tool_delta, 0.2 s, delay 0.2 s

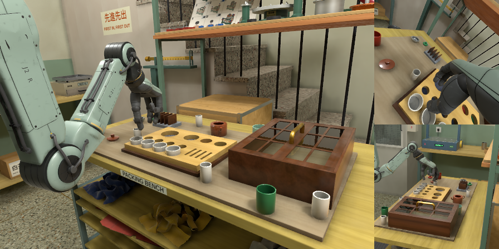R -155 242 855, 0 100 -1, 40 0 92, 56, tips 20 19 149, 31 94 150, 8 93 150, -13 48 79. Base. Camera 351, -2 29 96, 100 5 0

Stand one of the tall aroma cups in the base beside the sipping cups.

R572542510500501484501t500500500i500500500m500500500r500500500 B500500500
